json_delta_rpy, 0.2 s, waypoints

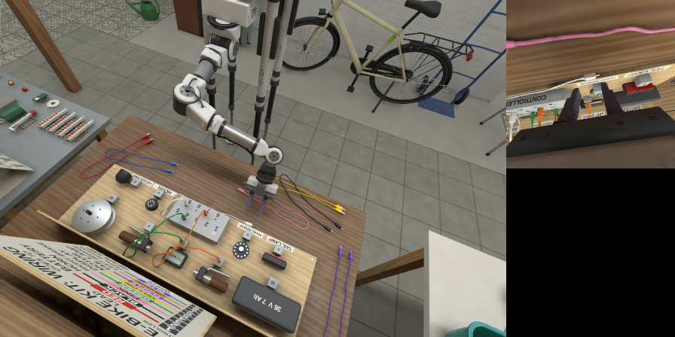R 770 394 855, 71 3 -71, -4 100 0, 38. Base. Camera 1123 470 1658, -54 -16 -83, -40 91 9

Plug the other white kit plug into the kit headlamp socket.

{"arm": {"position": {"x": 16.4, "y": -0.2, "z": -24.0}, "rotation": {"roll": 0.4, "pitch": 0.3, "yaw": -1.5}}, "base": {"forward": 0.2, "left": 0.0, "turn_left": 0.0}}
